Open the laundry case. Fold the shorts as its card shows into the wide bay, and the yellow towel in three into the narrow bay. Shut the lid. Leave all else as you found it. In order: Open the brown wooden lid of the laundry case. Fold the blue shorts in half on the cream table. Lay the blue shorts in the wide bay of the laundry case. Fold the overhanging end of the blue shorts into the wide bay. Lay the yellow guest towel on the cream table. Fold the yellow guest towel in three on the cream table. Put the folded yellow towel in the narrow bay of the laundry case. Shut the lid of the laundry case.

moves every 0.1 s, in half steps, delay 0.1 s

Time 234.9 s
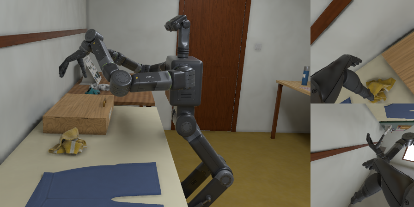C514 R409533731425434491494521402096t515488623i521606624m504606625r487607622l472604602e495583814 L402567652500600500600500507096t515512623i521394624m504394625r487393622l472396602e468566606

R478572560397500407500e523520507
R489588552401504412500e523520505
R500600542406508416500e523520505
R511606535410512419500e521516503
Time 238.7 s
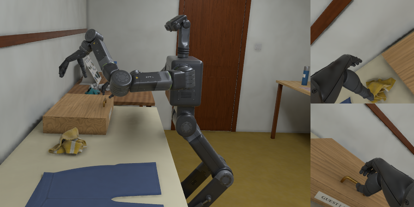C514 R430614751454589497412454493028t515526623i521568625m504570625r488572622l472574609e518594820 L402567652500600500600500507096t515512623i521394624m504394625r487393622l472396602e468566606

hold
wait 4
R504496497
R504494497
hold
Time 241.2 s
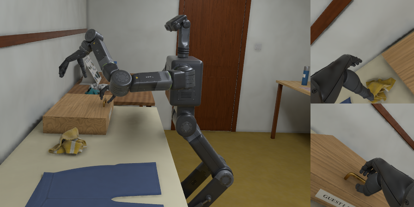C514 R427622751453588497412453493034t515522625i521571625m504571625r488572622l472574609e519598818 L402567652500600500600500507096t515512623i521394624m504394625r487393622l472396602e468566606

R500504498
hold
hold
R502496498500500502500t500504500i500498501m500498501r500497500l500497500
Rt500506500i500496501m500496501r500495500l500495500
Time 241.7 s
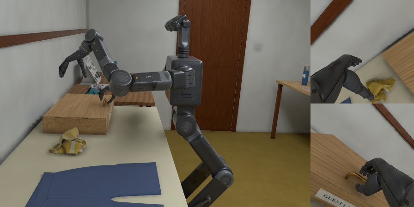C514 R427623751453588497412453493033t515523625i521571625m504571625r488571622l472573609e519599818 L402567652500600500600500507096t515512623i521394624m504394625r487393622l472396602e468566606

Ri500495500m500495500r500495500l500495500
R502498498498502500500t500505500i500493500m500494500r500495500l500495500
Rt500505500i500493500m500494500r500495500l500495500
Ri500494500m500495500r500495500l500495500
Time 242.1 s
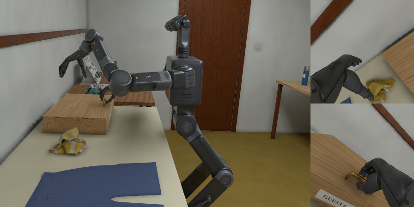C514 R427623751453588496412453494019t515530625i521564626m504564626r488564622l472567609e519600817 L402567652500600500600500507096t515512623i521394624m504394625r487393622l472396602e468566606

Rt500505500i500493500m500494500r500495500l500495500
Rt500505500i500493500m500494500r500495500l500495500
Rt500505500i500493500m500494500r500495500l500495500
Ri500498499m500499500r500495500l500495500
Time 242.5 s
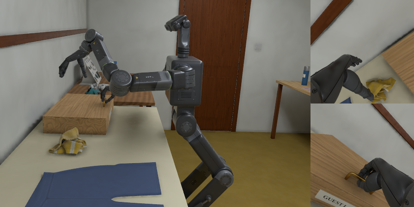C514 R427623751453588496412453494009t515534625i521558627m504558626r488559622l472560609e519600817 L402567652500600500600500507096t515512623i521394624m504394625r487393622l472396602e468566606

R502492498502498500500t501511496i499492497m500497498r500494499l501493500
R502486498502498498500t502522491i499487494m500494496r500496499
R502476498502498498500t503529487i499483493m500492496r501495498
R500466498501500496500
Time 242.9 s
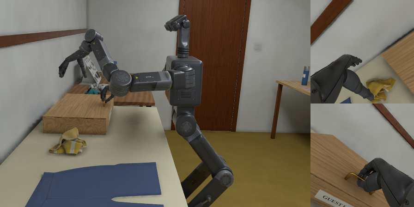C514 R426621751454589497412454493006t515536624i521556626m504557625r487557622l473554609e518598818 L402567652500600500600500507096t515512623i521394624m504394625r487393622l472396602e468566606

R500464498l500499500
R498464498499500496500i499483493
R498466498499500496500
R498466498
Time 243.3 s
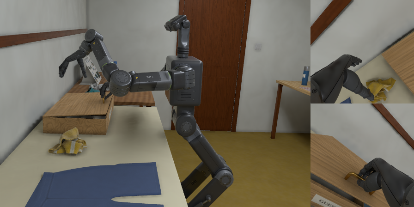C514 R425615751457590497410457493006t516536624i523556626m504557625r488557622l473553609e514596818 L402567652500600500600500507096t515512623i521394624m504394625r487393622l472396602e468566606

R497466496501500496500
R496464497
R496464497499500496500
R496464497
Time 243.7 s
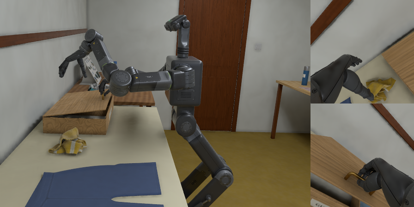C514 R424610751460591497409460492005t516536624i523556626m503557625r488557622l473553609e510595817 L402567652500600500600500507096t515512623i521394624m504394625r487393622l472396602e468566606

R496466497499500496500
R496466497
R493466495501500496500
R493466495
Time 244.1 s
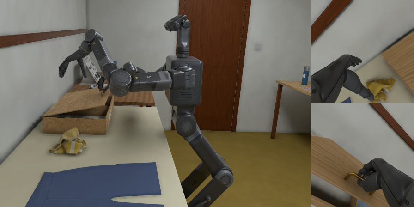C514 R422604751463593498408462492005t516536624i523556626m503557625r488557622l473553609e506594816 L402567652500600500600500507096t515512623i521394624m504394625r487393622l472396602e468566606

R493466495499502496500
R493466495
R491464495500500498500i496482492r500494497
R491464495500500498500
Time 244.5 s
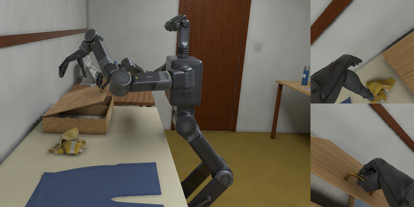C514 R420599750465594498407465493005t516537624i522557626m503557625r488557622l473553609e501593813 L402567652500600500600500507096t515512623i521394624m504394625r487393622l472396602e468566606

R496472497500500498500
R500482498
hold
R504492499
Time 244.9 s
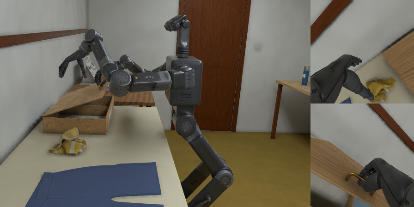C514 R419596750467594497406466492005t514537624i518557626m503558626r487558622l473553609e498592812 L402567652500600500600500507096t515512623i521394624m504394625r487393622l472396602e468566606

hold
hold
R496480499502502498500
R490468499
R486462498499502496500
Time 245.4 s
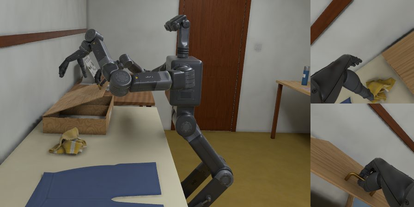C514 R417593750468595498406468492005t514537624i518557626m503558626r487558622l473553609e495592811 L402567652500600500600500507096t515512623i521394624m504394625r487393622l472396602e468566606

R486464498499502496500
R484462498501502496500
R484462498501502496500
R484464498499502496500t503526489m501491496
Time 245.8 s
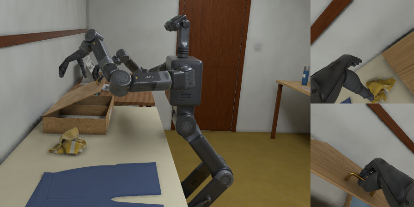C514 R413587750472596498404472493005t514537624i518557626m503558626r487558622l473553609e489590807 L402567652500600500600500507096t515512623i521394624m504394625r487393622l472396602e468566606

R484464498500502498500
R484464498502502498500
R482464498501502496500
R482464498499502496500
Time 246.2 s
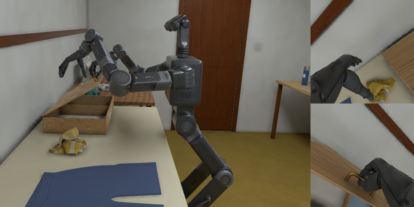C514 R409582749475597499403475493005t514537624i518557626m504557626r487558622l473553609e483587804 L402567652500600500600500507096t515512623i521394624m504394625r487393622l472396602e468566606

R482464498499500496500
R482466498499500496500
R482466498502502498500
R480466499502502498500
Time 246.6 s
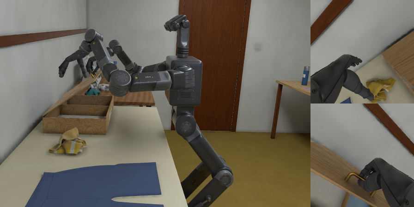C514 R405576749479598499403479493005t514537624i518557626m504557626r487558622l473553609e477583800 L402567652500600500600500507096t515512623i521394624m504394625r487393622l472396602e468566606

R480464499501502496500
R480466499499502496500
R477466497500502498500
R477468497500502498500
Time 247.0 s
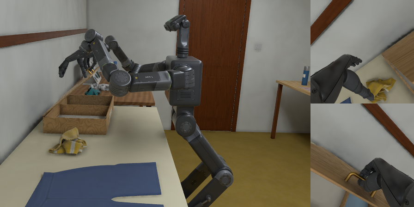C514 R399571749482598499402482493005t514537624i518557626m504557626r487558622l473553609e472579795 L402567652500600500600500507096t515512623i521394624m504394625r487393622l472396602e468566606

R477462497501500496500
R477464497501500496500
R477464497502502498500t503524490r501492497
R477468497500502498500
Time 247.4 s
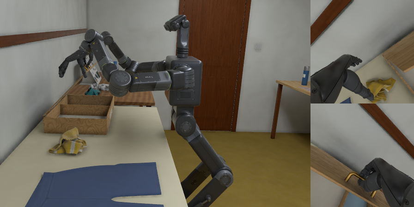C514 R394566749487599499401487493004t514537624i518557626m504557626r487558622l473553609e468574791 L402567652500600500600500507096t515512623i521394624m504394625r487393622l472396602e468566606

R477468497500502498500
R475468495500502498500
R473468496502502498500
R473470496502500498500
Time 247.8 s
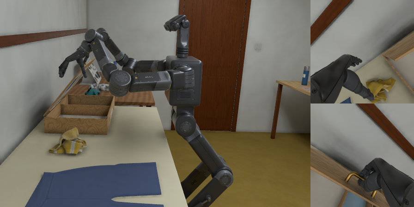C514 R388562748490599500401490493004t514537624i518556626m504557626r487558622l473553609e464568786 L402567652500600500600500507096t515512623i521394624m504394625r487393622l472396602e468566606

R475470495500500498500
R475470495500502498500
R473470496500502498500
R473470496502502498500
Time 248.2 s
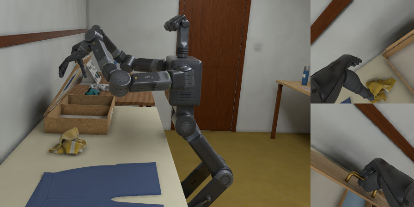C514 R382559748494600499400493493004t514537624i518556626m504557626r487557622l473553609e461563780 L402567652500600500600500507096t515512623i521394624m504394625r487393622l472396602e468566606

R475472495502502498500
R485476496
R497480496500500502500
hold
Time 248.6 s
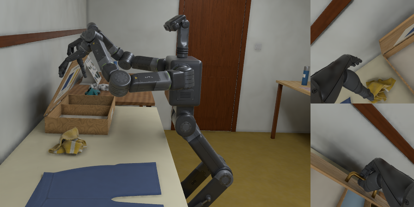C514 R378557748496600500400496493004t514538624i518556626m504557626r487557622l473553609e459558776 L402567652500600500600500507096t515512623i521394624m504394625r487393622l472396602e468566606

hold
hold
Rt502524490i502483493r502492496
hold
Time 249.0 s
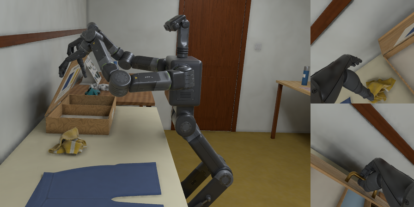C514 R378557748495600500400495493004t515538624i520556626m504557626r487557622l473553609e460558776 L402567652500600500600500507096t515512623i521394624m504394625r487393622l472396602e468566606

hold
Ri497486494m501493496
L502500498506500503500t500495501i500505501m500506500r500506500l500504502
L496506499519500507500t500489501i500511501m500511500r500511500l500508504
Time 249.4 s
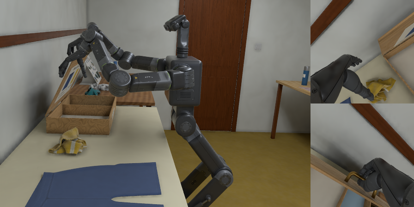C514 R378557748495600500400495493003t515537624i522556626m504556625r488557622l473553609e460558776 L402567652499600501600501507096t515511623i521396625m504395625r488395622l472397603e468567605

L492510499528500512500t500489501i500512501m500512500r500512500l500508504
L490512499530500514500t500488500i500512500m500512500r500512500
L490514501530500514500t500488500i500511500m500512500r500512500l501506503
L490514503530500514500t500488500i500511500m500512500r500512500l501510503
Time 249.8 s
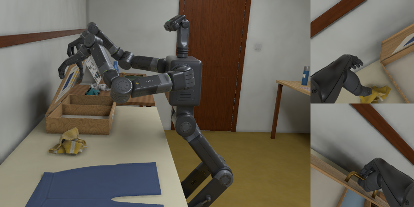C514 R378557748495600500400495493003t515537624i522556626m504556625r488557622l473553609e460558776 L399570653490597521599508508069t515496624i521412626m504411625r488411622l472405607e471576602

L490514501532500514500t500488500i500511500m500512500r500511500l500511502
L490512501530500514500t500489500i500504500m500502500r500505500l500509501
L490514501530500514500t500501500m500501500l500501500
L490514501530500514500t500499500i500502500m500502500r500502500l500504500
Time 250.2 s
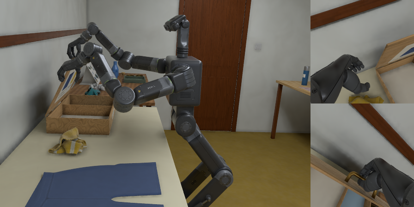C514 R378557748495600500400495493003t515538624i522556626m504556625r488557622l473553609e460558776 L395573655481589542598516510049t515484624i521420626m504419625r488420622l473416609e475586599

L490516501530500512500t501488498i500509499m500506499
L490514503532500514500t500499500i500502500m500502500l500501500
L490514503532500514500t500492499i500504499m500503499l500501500
L490514503530500514500t499506500i500497500m500499500
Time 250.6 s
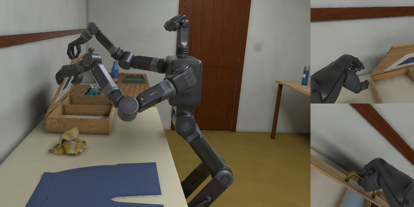C514 R378557748495600500400495493003t515538624i522556626m504556625r488557622l473553609e460558776 L392576657473575560596522515041t515480624i521425625m504423625r488422622l473419609e480597598

L490516503530500514500t500504500
L490516503530502514500
L488516504530500514500
L488516504530500514500
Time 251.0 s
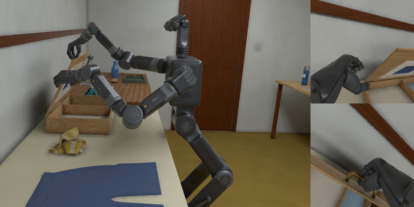C514 R378557748495600500400495493003t515538624i522556626m504556625r488557622l473553609e460558776 L389579658467558574594528519046t515484624i521423625m504422625r488422622l473420609e486607601

Rt503524490i498485494 L489516506530500514500
L488516504532500514500
L489516506532500512500
L491516505530500512500
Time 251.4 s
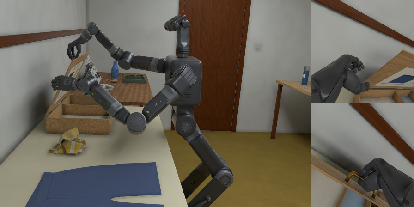C514 R378557747495600500400495493004t515538624i520556626m504556625r488557622l473553609e460558776 L385582660463537585591532526046t515484624i521423625m504422625r488422622l473420609e490615605

L489516506530500514500
L489516506530500514500
L489516506532500514500
L489516506530500514500
